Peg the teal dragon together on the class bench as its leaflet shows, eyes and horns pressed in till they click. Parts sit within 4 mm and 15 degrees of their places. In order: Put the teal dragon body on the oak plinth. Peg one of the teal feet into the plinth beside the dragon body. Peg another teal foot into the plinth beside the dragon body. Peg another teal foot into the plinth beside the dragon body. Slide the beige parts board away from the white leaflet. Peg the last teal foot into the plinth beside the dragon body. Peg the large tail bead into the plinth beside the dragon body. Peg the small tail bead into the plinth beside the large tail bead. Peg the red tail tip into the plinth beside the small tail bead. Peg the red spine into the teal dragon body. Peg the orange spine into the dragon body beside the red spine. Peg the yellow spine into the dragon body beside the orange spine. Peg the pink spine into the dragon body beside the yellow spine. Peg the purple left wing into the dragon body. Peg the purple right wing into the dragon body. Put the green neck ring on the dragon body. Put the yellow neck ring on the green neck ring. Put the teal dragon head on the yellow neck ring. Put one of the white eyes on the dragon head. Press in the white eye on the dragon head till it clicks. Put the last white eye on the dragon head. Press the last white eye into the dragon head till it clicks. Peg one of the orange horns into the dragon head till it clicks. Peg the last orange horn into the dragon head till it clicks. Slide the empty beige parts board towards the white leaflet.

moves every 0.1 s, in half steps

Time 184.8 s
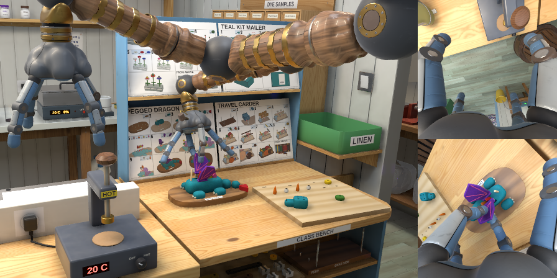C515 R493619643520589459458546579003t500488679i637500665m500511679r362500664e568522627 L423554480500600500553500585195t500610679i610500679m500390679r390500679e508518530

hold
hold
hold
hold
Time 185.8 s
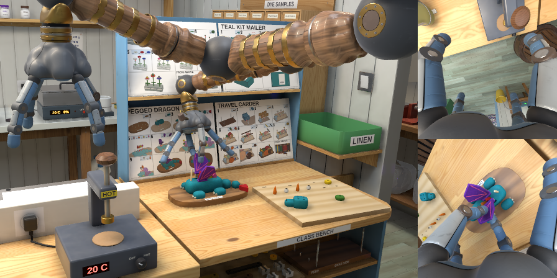C515 R493619643520589459458546579003t500488679i637500665m500511679r362500664e568522627 L423554480500600500553500585195t500610679i610500679m500390679r390500679e508518530

hold
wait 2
R501496496
hold
hold
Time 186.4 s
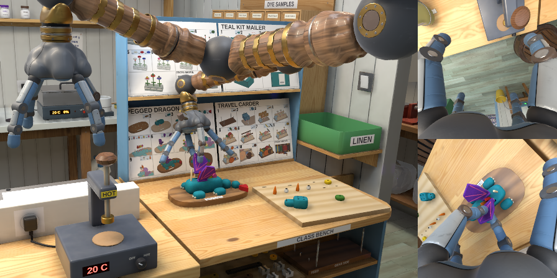C515 R492619643520589459458546579003t500488679i637500665m500511679r362500664e567523625 L423554480500600500553500585195t500610679i610500679m500390679r390500679e508518530

hold
hold
R506498495506500502500
R506498494510498503500
R504498493511498504500e509486513
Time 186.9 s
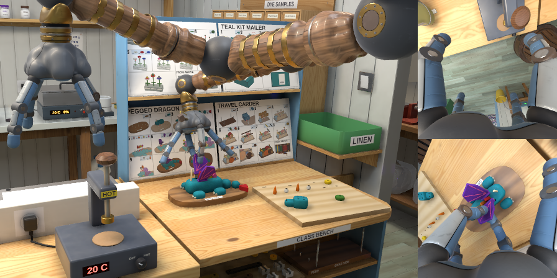C515 R493619643520591463457542580003t500488679i637500665m500511679r362500664e570521629 L423554480500600500553500585195t500610679i610500679m500390679r390500679e508518530

R504498495510500503500e505486506
R504500495506500502500
R502502494
R504506495
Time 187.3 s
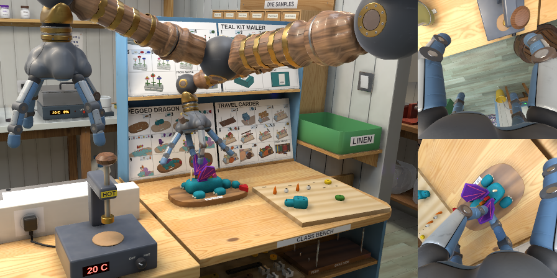C515 R493620643519593467456538582003t500488679i637500665m500511679r362500664e572519632 L423554480500600500553500585195t500610679i610500679m500390679r390500679e508518530

R503504497t500501499m500495497
R503502497
hold
hold
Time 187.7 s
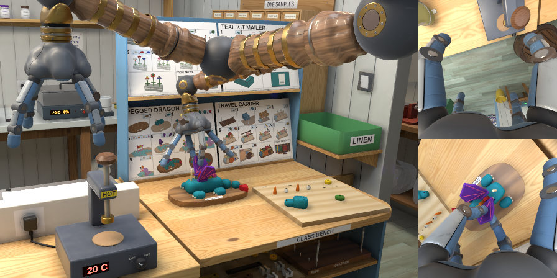C515 R493621643519593467456538582002t500488679i637500665m500510679r362500664e572519631 L423554480500600500553500585195t500610679i610500679m500390679r390500679e508518530

hold
hold
hold
hold
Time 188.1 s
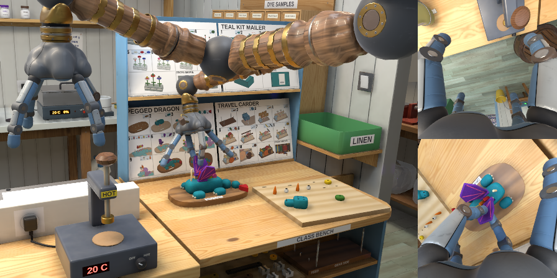C515 R493621643519593467456538582002t500488679i637500665m500510679r362500664e572519631 L423554480500600500553500585195t500610679i610500679m500390679r390500679e508518530

R501498498
hold
hold
hold
